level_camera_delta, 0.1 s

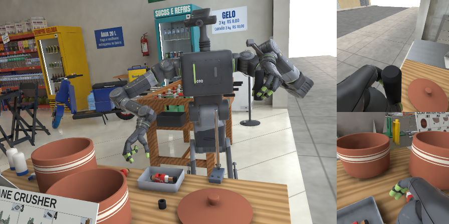R -173 457 1016, 25 82 -52, -90 0 -43, 59, tips 15 10 124, 24 84 125, 6 84 125, -10 40 66, -21 39 59. L 320 201 923, -55 81 -19, -33 0 94, 23, tips 15 -26 124, 25 -62 126, 6 -66 125, -10 -43 56, -22 -42 51. Base. Camera 556, -2 25 97, 100 10 0

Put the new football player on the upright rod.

R483504511500518500503t500498500i500501500m500502500r500500500l500500500 L500500500500500500485t503483496i497512496m500507498r500500500l501501501 B500500500
